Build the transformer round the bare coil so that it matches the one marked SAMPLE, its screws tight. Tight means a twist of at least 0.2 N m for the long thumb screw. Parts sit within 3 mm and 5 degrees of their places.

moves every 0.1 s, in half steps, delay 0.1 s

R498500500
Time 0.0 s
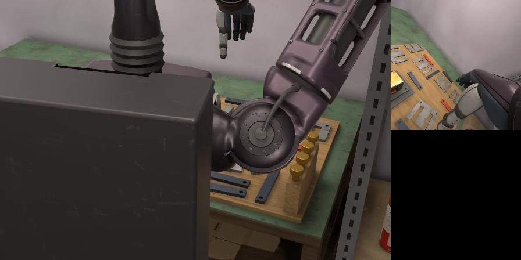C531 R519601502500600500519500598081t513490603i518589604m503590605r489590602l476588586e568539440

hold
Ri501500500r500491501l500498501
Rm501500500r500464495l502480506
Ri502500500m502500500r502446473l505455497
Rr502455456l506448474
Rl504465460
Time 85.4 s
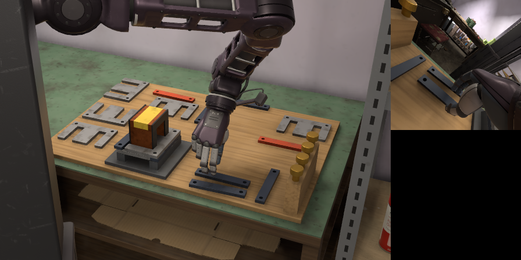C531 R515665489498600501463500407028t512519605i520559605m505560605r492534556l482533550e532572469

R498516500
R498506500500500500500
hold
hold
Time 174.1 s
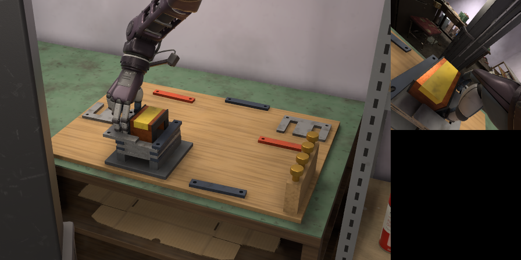C531 R467652513499600501463500407050t512509604i520573605m505571605r492534553l482533549e502563496

R472484538t501517498i500490500m500491499r500501498l500500498e468490536
R455494556t500498500i500498500m500499500r500500501l500500501e443494547
R447500557i500501500m500503501l500500501e433500544
R458512540r500500502e438506533
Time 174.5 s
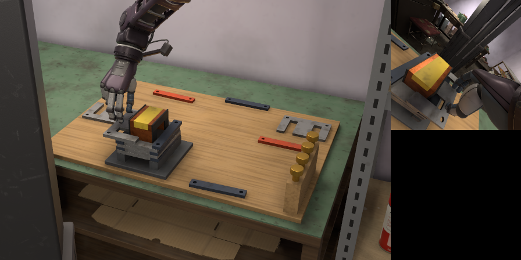C531 R461650522500600500463500407035t513518604i520566605m505565605r492534553l482533549e492562505

R479528519r500500501e451514515
R506528498
R529514486
R541502480
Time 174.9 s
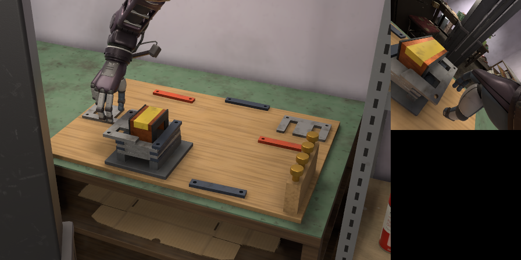C531 R459654525500600499463499407045t513511604i520568605m505569605r492534555l482533550e487565506

R541500480
R533500484
R521500489i501500500
R510498493
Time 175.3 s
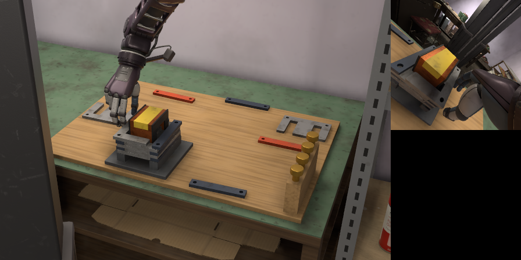C531 R467655522500600500462500407045t513510604i519568605m505569605r492534555l482533550e492564504

hold
R496498500
R488494503
R477482509i501501501
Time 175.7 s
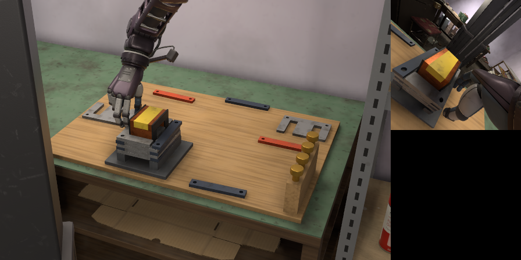C531 R467654522500600500463500407045t513510604i520568605m505569605r492534555l482533550e492563504

R471466510i500501500
R478468507
R490482503
hold
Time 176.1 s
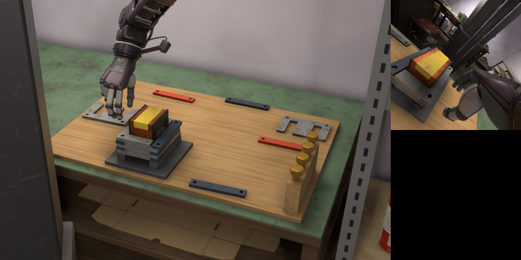C531 R462649524500600500463500407046t513510604i520569605m505569605r492534555l482533550e493561505

hold
R498500498
hold
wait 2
R507494490t500505500i500495500m500495500
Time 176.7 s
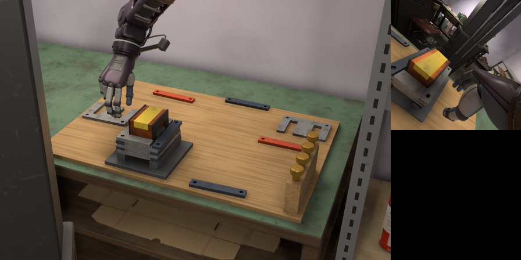C531 R462649524500600500463500407046t513510604i520569605m505569605r492534555l482533550e493561505

R517486481
R530472468t500505500i500495500m500495500e549468487
R543460456500498500500t500504500i500495500m500495500
R559456443t500504500i500495500m500496500
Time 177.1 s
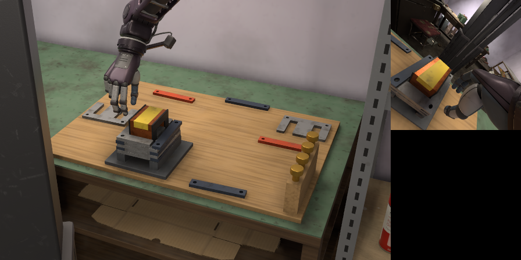C531 R467645519500600500463500407036t513515604i520564605m505564605r492534555l482533550e499557503

R570462432500496500500t500499500i499500500m500499500
R579484422t500508499i499496500m500496499
R581510420498496500500t500502500i500499500m500499500
R578536424t500508499i500496500m500496499
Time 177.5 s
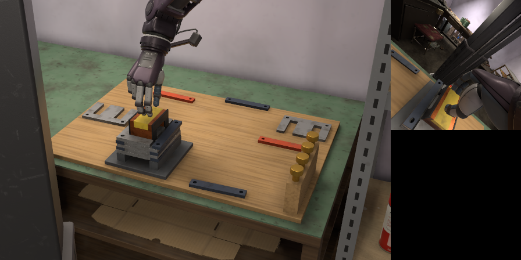C531 R483639505500600501465501406028t513519604i519560605m505560605r492534555l482533550e515549494

R576556428500496500500t500499500i501500500m500501500
R572566432
R568566436500498498500
R564560440500496498500
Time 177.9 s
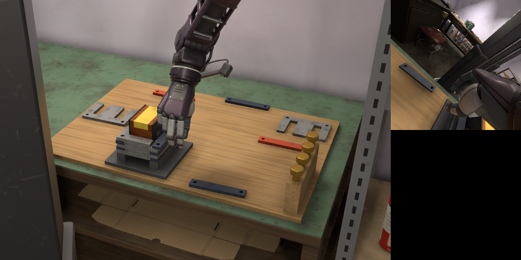C531 R499652490500600500467500406026t513520604i520559605m505559605r492534555l482533550e520550485

R557546447e497520486
R542526460500498500500
R528512472
R513504485
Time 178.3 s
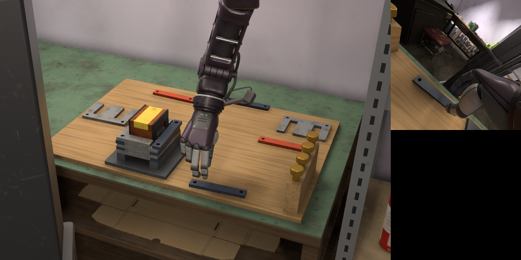C531 R511660479500600500469500405027t513520604i520559605m505560605r492534555l482533550e520555481

hold
hold
hold
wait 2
R498508502500498502500
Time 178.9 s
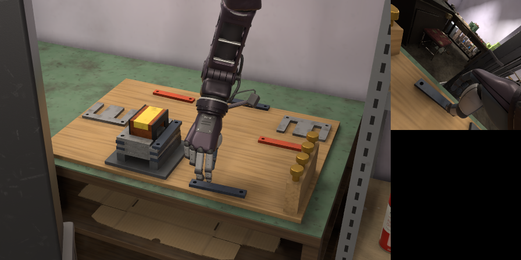C531 R511661478500600500469500405027t513520604i520559605m505560605r492534555l482533550e520555480

R498520504500498504500
R500532504
R500534502500500502500
R500526500
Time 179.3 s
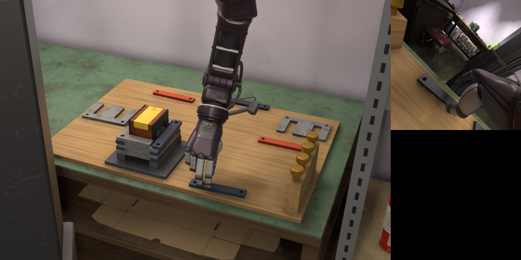C531 R511667479497600500470499405027t513520604i520559605m505560605r492534555l482533550e516561481

R498516500
hold
hold
hold
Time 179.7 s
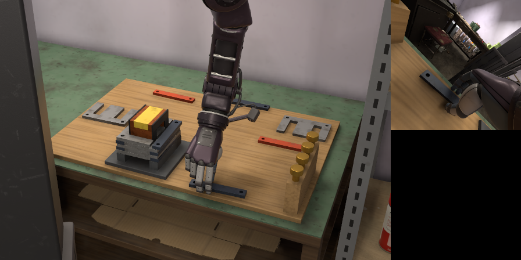C531 R511669479497600500470499405027t513520604i520559605m505560605r492534555l482533550e514563481

Rt500504500i500495500m500496500
hold
Ri500495500m500496500
Rt500503500i500495500m500496500
Rt500503500i499500500m500496500
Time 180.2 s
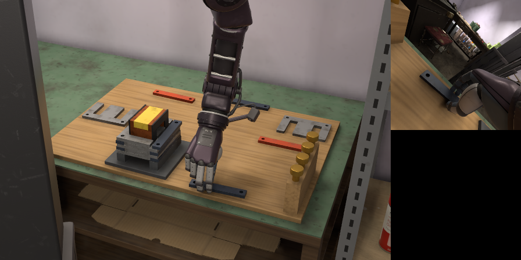C531 R511669479497600500470499405020t513523604i520555605m505556605r492534555l482533550e514563481

R500500500m500496501
Rt500499500i499498499m501500500
R498500500t500502499i500496499m500499499r500500499l500500499
Rr500500498l500500498
Rt501504499i500497500m500498499
Rr500500498l500500498
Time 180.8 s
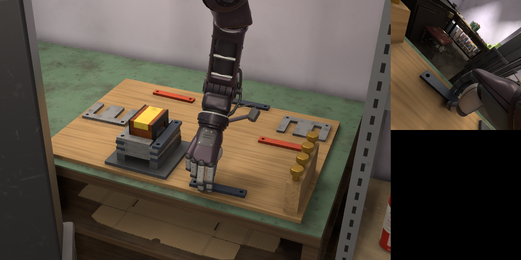C531 R512669479497600500470499405018t512524604i520553605m505554605r492534554l482533549e514563481

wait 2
R498508500t501509498i499495499m500497499
R498514500t502516495i499492497m499493497r500501498l500501499
R498516500t503522492i498489496m499491496r500500498l501501498
Rt502522492i498488496r500500498
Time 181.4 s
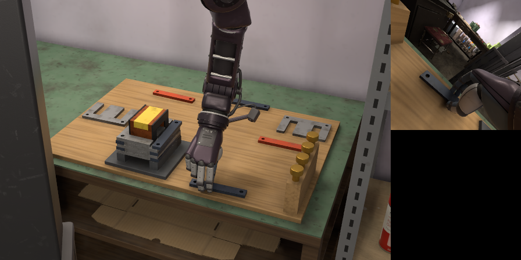C531 R512669479498600500470499405016t513524604i520553605m505553604r492534552l482533547e514564481

Rr500500498l500501498
Rr500500498
R496514500
R496506500m500492497r499501498l500500498
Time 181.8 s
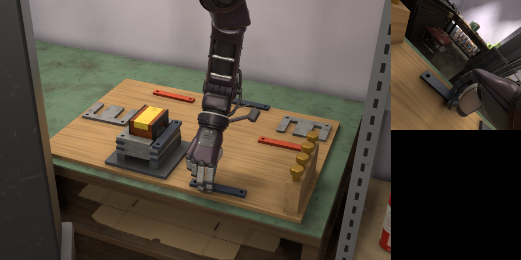C531 R512669479498600500469499405015t512524604i519553605m505552604r492534549l482535544e514564481

R496498500
R496492502
R496488500
R498484498
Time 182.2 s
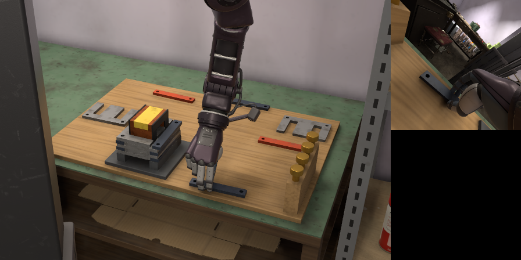C531 R512668479497600500470499405015t512525604i519552605m505552605r491535547l482535543e515563481

R498478498
R498460500
R498440500
R498422500500500498500
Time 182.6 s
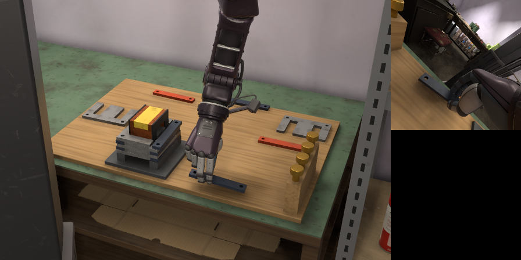C531 R512660479498600500470499405015t512525604i519552605m505552605r491535547l482535543e520555480

R498410500
R496404500500500498500
R496408498m500491496r500501499
R498430498498500498500
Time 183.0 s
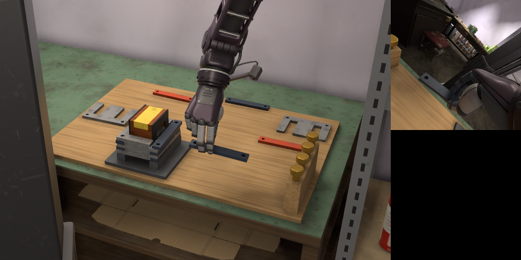C531 R511643479499600501470501405015t512525604i519552605m505552605r491535547l482535543e527542476

R498456500
R498478502
hold
hold
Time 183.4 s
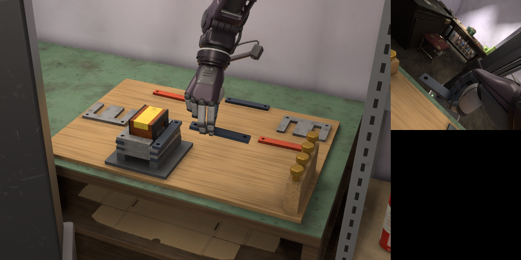C531 R512635479500600500470500405015t512525604i519552605m506552604r491536547l482535543e531534473

hold
hold
R496508498e500506504
R496522500e500520504
R498534502e500536500
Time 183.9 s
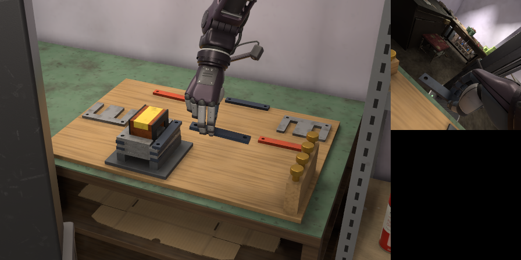C531 R511636479500600500470500405015t512525604i519552605m506552604r491536547l482535543e530536473

R498546500e498546500
R498550500e496548506
R498542500e498540504
R498536500t504521493m499490496e500536500
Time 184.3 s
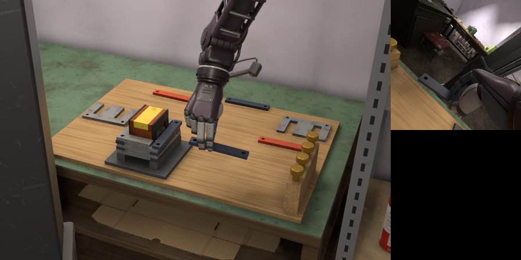C531 R511646479500600500470500405015t512525604i519552605m506552604r491536547l482535543e530546474

R498534498e502534498
R498540500e500540500
R498538502e500540500
R498536500500500498500e500538498
